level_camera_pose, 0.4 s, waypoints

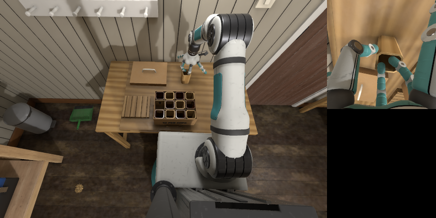R 176 785 670, 0 100 0, -63 0 -78, 32, tips 0 -24 147, 112 -37 130, 14 19 146, -14 19 147, -112 -37 129. Base. Camera 902, 0 91 42, 100 0 0
R544696418500600500437500422032t500500500i500500500m500500500r500500500l500500500 B500500500

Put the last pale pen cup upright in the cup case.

R544698418500600500437500422025t500505500i501500499m497497500r503496500
